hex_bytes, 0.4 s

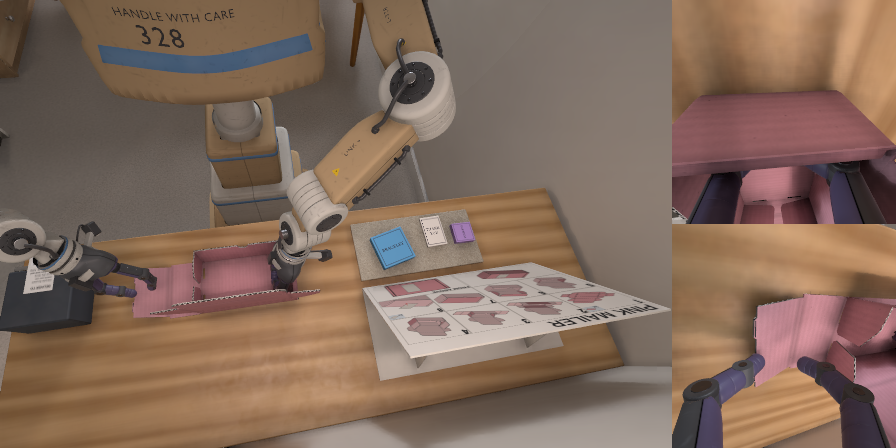R -343 697 138, 39 91 -13, 91 -36 23, 31, tips 0 -27 147, 0 21 147. L -81 737 171, -29 95 -15, 20 -9 -97, 0, tips 0 4 144, 0 -6 145. Base. Camera 754, 7 92 38, 100 -7 0

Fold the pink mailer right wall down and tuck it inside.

7D890079E800800800DE18008327EC8008008008058017FF800800800FFF800800800800800800800800800
